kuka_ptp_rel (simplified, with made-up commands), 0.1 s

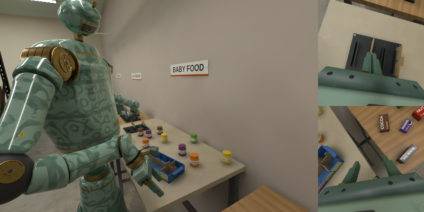R joints 3 50 -51 122 20 -75 -93, 338 -234 977, 58 2 -82, 2 -100 -1, 64. L joints -40 49 20 86 48 -85 -45, 100 693 949, -24 51 -83, 91 42 0, 2. Torso joints 550. Base. Camera 346 -720 1388, 2 98 -21, 100 -3 -5

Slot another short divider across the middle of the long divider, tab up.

R: PTP_REL {A1 0.01, A2 -0.08, A3 -0.04, A4 -0.10, A5 -0.05, A6 0.03, A7 -0.02}
L: PTP_REL {A1 -0.65, A2 -0.95, A3 1.32, A4 4.88, A5 1.53, A6 -5.30, A7 2.63}
L: GRIP(0.0)
